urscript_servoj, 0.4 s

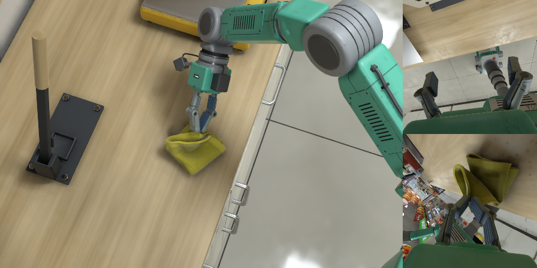R joints 126 25 -9 80 37 -78 -10, 522 -362 79, -10 79 -61, -60 -53 -60, 3. L joints 153 16 39 83 -29 -84 35, 496 188 349, 0 0 -100, 0 -100 0, 116. Torso joints 238. Base. Camera 321 190 1377, 13 -38 -92, -93 -37 2
servoj([2.2053, 0.4364, -0.1632, 1.4015, 0.6539, -1.3561, -0.1715]) # right
rq_move(249) # right
servoj([2.6652, 0.2774, 0.6792, 1.4515, -0.5021, -1.4677, 0.6073]) # left
rq_move(0) # left
set_torso([0.238])
set_base([0.000, 0.000, 0.0000])

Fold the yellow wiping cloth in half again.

servoj([2.2180, 0.4545, -0.1539, 1.4250, 0.6556, -1.2636, -0.2596]) # right
rq_move(254) # right
